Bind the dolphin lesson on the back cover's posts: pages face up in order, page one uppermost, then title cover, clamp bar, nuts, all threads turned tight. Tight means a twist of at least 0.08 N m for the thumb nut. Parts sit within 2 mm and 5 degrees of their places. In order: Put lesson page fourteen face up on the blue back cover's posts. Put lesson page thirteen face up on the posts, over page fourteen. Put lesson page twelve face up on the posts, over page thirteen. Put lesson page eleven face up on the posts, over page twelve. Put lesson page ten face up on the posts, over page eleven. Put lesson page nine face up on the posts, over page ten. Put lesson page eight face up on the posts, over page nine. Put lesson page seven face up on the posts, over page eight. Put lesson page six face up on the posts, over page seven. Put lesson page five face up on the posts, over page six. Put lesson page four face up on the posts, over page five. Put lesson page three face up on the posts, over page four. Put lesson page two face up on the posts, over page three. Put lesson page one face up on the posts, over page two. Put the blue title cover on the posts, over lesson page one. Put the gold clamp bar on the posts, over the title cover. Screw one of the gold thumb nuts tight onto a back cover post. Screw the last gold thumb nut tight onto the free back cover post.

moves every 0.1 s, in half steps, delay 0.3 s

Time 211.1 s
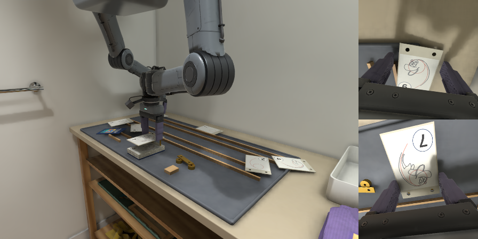C515 R472575451500600500430500572079e514506373 L463587587493599493584510553094e429500516

L500500500502500501500
hold
hold
R500516500
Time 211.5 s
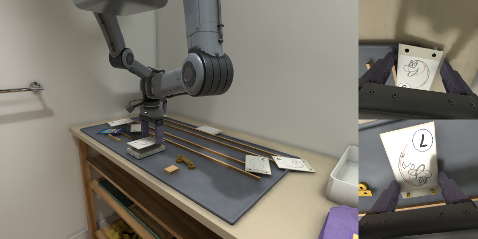C515 R472578451500600500430500572079e513506373 L463587588492599493584510553094e429499516

R500530500
R500526500
R501514498
hold
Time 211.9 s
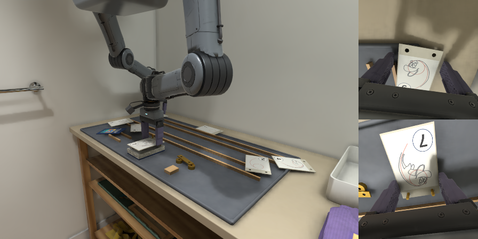C515 R472581452500600500430500572079e512506373 L463587588492599493584510553094e429500516

hold
R498500499500500500510 L500502500500500500477
R498500499500500500508
hold
hold
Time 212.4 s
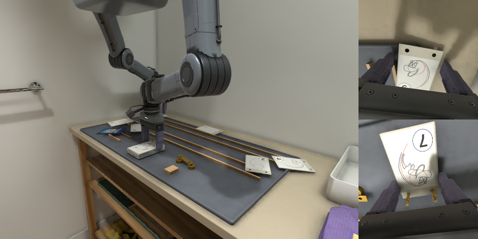C515 R472583451500600500430500572079e512506373 L463587588492599493584510553094e429499516

hold
hold
hold
R502500501
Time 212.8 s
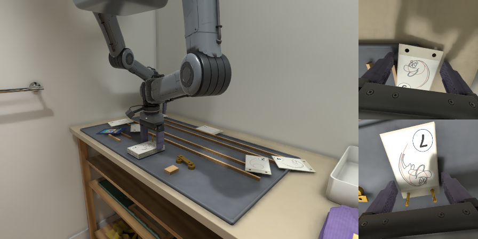C515 R472583451500600500430500572087e512506373 L463587588492599493584510553094e429499516

hold
hold
hold
hold
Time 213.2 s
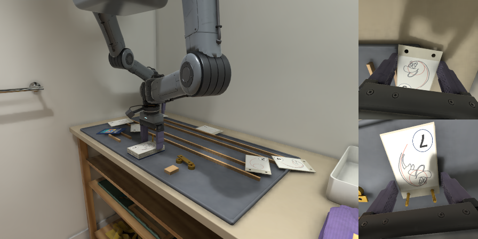C515 R472583451500600500430500572087e512506373 L463587588492599493584510553079e429499516

R500484500 L500484500501500498500
R503466499 L501464496504500495500
R517450496500504500500 L503444482507506492500
R536442490500508500507 L505434459508512490500
R563458482500512500500 L502450428506520491500
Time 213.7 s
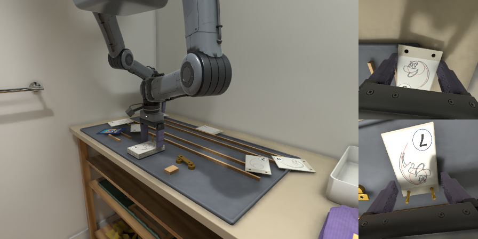C515 R472578451500600500431500572087e513506373 L463581587495600496585507553079e428501513

R586482478500516500500 L501472404502526494500
R596496473500518500500 L501490393501530498500
R596500475500518500500 L502498391500530500500
R597500478500518500500 L502500391499530502500
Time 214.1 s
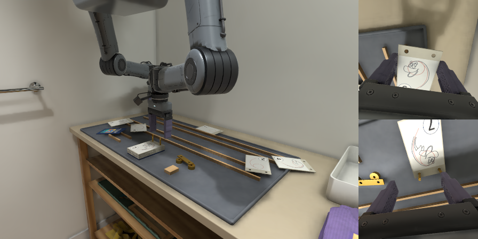C515 R485570448500600500437500578092e513503363 L464572573500600500591500541079e422507493

R599500478501518498500 L504502392498530499500
R599502477501518498500 L503502394498530499500
R599500477501518498500 L503500394500530500500
R597500478500520500500 L500500395500530500500
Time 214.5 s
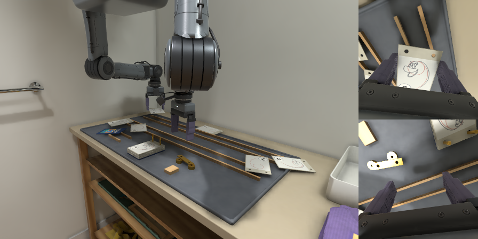C515 R507570443499600500449500586094e499499354 L464571549500600500598500518079e414509475

R599502478500520500500 L500502395498530499500
R599502477499518497500 L503502394498530499500
R599500477499518497500 L505500394500530500500
R599502478500520500500 L505500394500530500500
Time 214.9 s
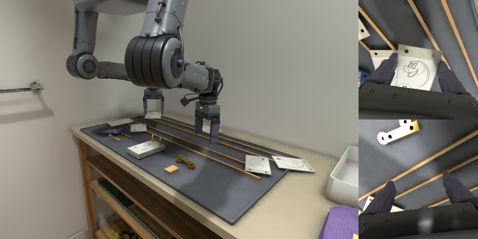C515 R529570437499600500462499592094e483500361 L465571525500600500600500495079e401506464

R596504480500518500500 L502500396498530499500
R597504478501518498500 L503502394498530499500
R599504477499518497500 L506502391498530499500
R599504478498518499500 L505502394500530500500
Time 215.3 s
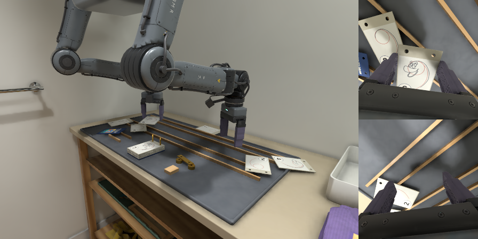C515 R551570432499600500475500597094e482504375 L466571501500600501596500472079e385502466

R601504477500518500500 L505502394500530500500
R599504477500518500500 L505502394497530501500
R596504475499520497500 L505502394497530501500
R596504475499518497500 L504502396500528500500
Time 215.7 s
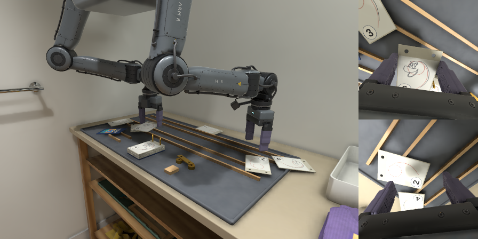C515 R573572427499600500489500599094e492508387 L467572476500600501587500450079e379500483

R590502479500516500500 L503502405500526500500
R568500486500512500500 L504500431500522500500
R541500488500508500500 L503500454500514500500
R516502493 L500500478
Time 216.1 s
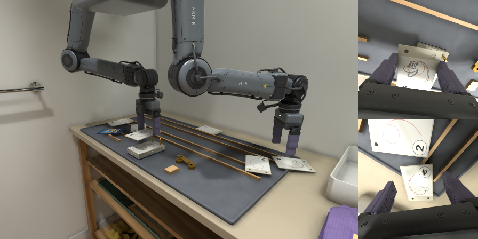C515 R597572422500600500504500600094e509508394 L467572451500600500572500431079e389503494

hold
hold
hold
hold
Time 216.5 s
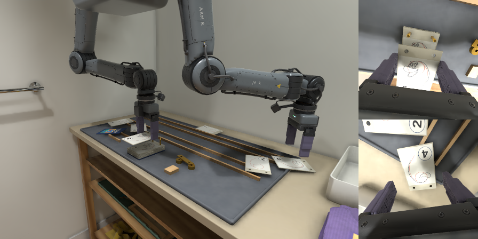C515 R600573421499600500506500600094e514508396 L468572447500600500569500428079e393504494

hold
hold
L502502501
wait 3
L507498509
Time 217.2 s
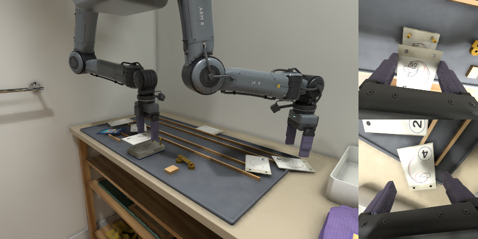C515 R600573421500600500506500600094e514508396 L468572447500600500569500428079e393504494

L515500517500502500500
L517504517
L515506517
L511506511
